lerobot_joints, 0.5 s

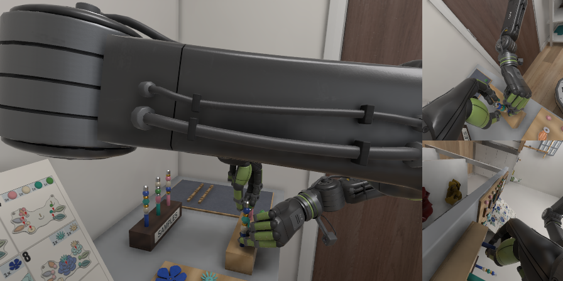R joints 70 -2 -103 67 -15 24 6, 428 278 70, 46 81 -37, -87 50 1, 0, tips 15 36 124, 16 57 125, 7 45 63, -10 43 56, -22 42 51. L joints 114 76 -121 114 104 -47 -20, 429 283 154, -2 2 -100, -63 78 2, 20, tips 15 -30 124, 24 -64 125, 6 -65 125, -10 -40 66, -21 -39 60. Torso joints 472. Base. Camera -65 479 404, 95 -22 -21, -22 -97 3
{"right_j1.pos": 69.8, "right_j2.pos": -2.0, "right_j3.pos": -103.2, "right_j4.pos": 67.3, "right_j5.pos": -14.6, "right_j6.pos": 23.9, "right_j7.pos": 5.9, "right_grip.pos": 0, "right_thumb_x.pos": 15.5, "right_thumb_y.pos": 36.3, "right_thumb_z.pos": 124.3, "right_index_x.pos": 16.0, "right_index_y.pos": 56.6, "right_index_z.pos": 125.1, "right_middle_x.pos": 6.7, "right_middle_y.pos": 44.6, "right_middle_z.pos": 63.1, "right_ring_x.pos": -10.3, "right_ring_y.pos": 42.9, "right_ring_z.pos": 55.6, "right_little_x.pos": -21.9, "right_little_y.pos": 41.8, "right_little_z.pos": 50.6, "left_j1.pos": 114.5, "left_j2.pos": 75.6, "left_j3.pos": -121.3, "left_j4.pos": 113.9, "left_j5.pos": 103.9, "left_j6.pos": -46.6, "left_j7.pos": -19.7, "left_grip.pos": 21, "left_thumb_x.pos": 15.0, "left_thumb_y.pos": -29.6, "left_thumb_z.pos": 124.4, "left_index_x.pos": 23.7, "left_index_y.pos": -64.4, "left_index_z.pos": 125.2, "left_middle_x.pos": 6.2, "left_middle_y.pos": -64.6, "left_middle_z.pos": 125.0, "left_ring_x.pos": -9.7, "left_ring_y.pos": -40.1, "left_ring_z.pos": 65.9, "left_little_x.pos": -21.0, "left_little_y.pos": -39.0, "left_little_z.pos": 59.7, "t1.pos": 471.9, "forward.pos": 0.0, "left.pos": 0.0, "turn_left.pos": 0.0}

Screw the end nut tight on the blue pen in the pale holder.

{"right_j1.pos": 69.8, "right_j2.pos": -1.9, "right_j3.pos": -103.2, "right_j4.pos": 67.6, "right_j5.pos": -14.6, "right_j6.pos": 23.9, "right_j7.pos": 5.9, "right_grip.pos": 0, "right_thumb_x.pos": 18.0, "right_thumb_y.pos": 51.1, "right_thumb_z.pos": 119.4, "right_index_x.pos": 18.9, "right_index_y.pos": 43.1, "right_index_z.pos": 120.5, "right_middle_x.pos": 6.7, "right_middle_y.pos": 44.1, "right_middle_z.pos": 63.7, "right_ring_x.pos": -10.6, "right_ring_y.pos": 42.4, "right_ring_z.pos": 56.0, "right_little_x.pos": -21.4, "right_little_y.pos": 41.3, "right_little_z.pos": 51.6, "left_j1.pos": 109.3, "left_j2.pos": 75.1, "left_j3.pos": -115.1, "left_j4.pos": 129.0, "left_j5.pos": 59.7, "left_j6.pos": -59.0, "left_j7.pos": 55.6, "left_grip.pos": 21, "left_thumb_x.pos": 15.1, "left_thumb_y.pos": -28.8, "left_thumb_z.pos": 124.4, "left_index_x.pos": 23.7, "left_index_y.pos": -64.3, "left_index_z.pos": 125.3, "left_middle_x.pos": 6.5, "left_middle_y.pos": -65.3, "left_middle_z.pos": 124.7, "left_ring_x.pos": -9.7, "left_ring_y.pos": -40.3, "left_ring_z.pos": 65.4, "left_little_x.pos": -20.7, "left_little_y.pos": -38.9, "left_little_z.pos": 59.7, "t1.pos": 471.8, "forward.pos": -0.2, "left.pos": -0.1, "turn_left.pos": 0.0}
